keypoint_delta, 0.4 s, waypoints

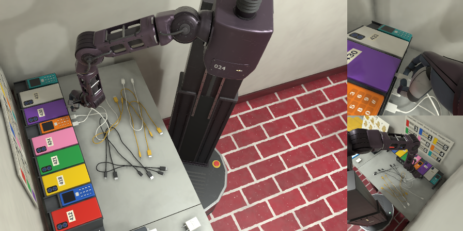R -256 1358 857, -38 90 -19, -32 6 95, 2, tips 14 28 90, 16 47 91, 5 38 53, -8 36 47, -18 35 43. Base. Camera 1450, 11 84 53, 99 -12 0

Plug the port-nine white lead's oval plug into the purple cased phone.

R498500498496500504499499496t501505498i501495498m500500500r500500500l501499501 B500500500
